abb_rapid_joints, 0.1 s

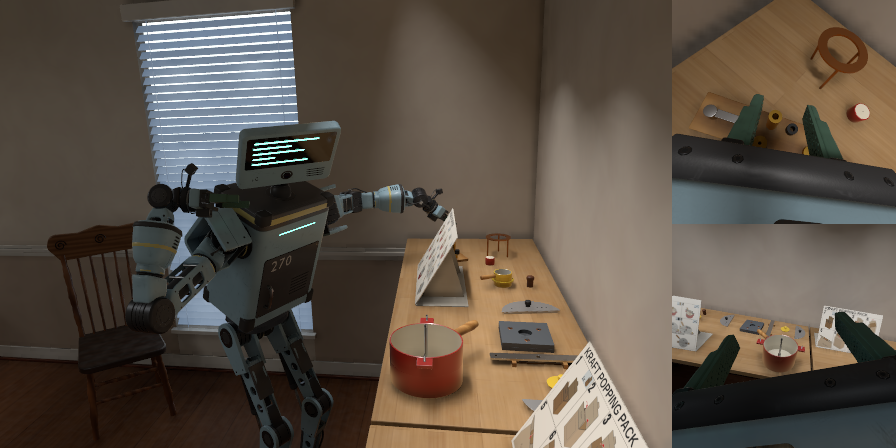R joints 59 64 50 140 -69 87 9, 255 -320 525, 81 58 -7, 57 -74 35, 110. L joints 126 118 -103 75 -116 44 26, 210 923 156, 39 64 -66, 86 -50 1, 46. Torso joints 465. Base. Camera 1367 -1214 838, -63 73 -27, 76 64 -5
T_ROB_R: MoveAbsJ [59.5,63.8,50.1,139.9,-69.4,86.8,9.0], vmax, fine, tool0;
T_ROB_R: g_MoveTo 110.0;
T_ROB_L: MoveAbsJ [126.0,117.7,-103.3,74.5,-116.4,43.6,25.9], vmax, fine, tool0;
T_ROB_L: g_MoveTo 46.4;
Set_torso [464.5];
Set_base [0.0,0.0,0.0];

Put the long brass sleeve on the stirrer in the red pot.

T_ROB_R: MoveAbsJ [59.6,63.9,50.2,139.8,-69.4,86.7,9.0], vmax, fine, tool0;
T_ROB_L: MoveAbsJ [127.2,117.3,-109.9,73.2,-117.0,38.3,28.4], vmax, fine, tool0;
Set_base [0.1,0.3,0.0];
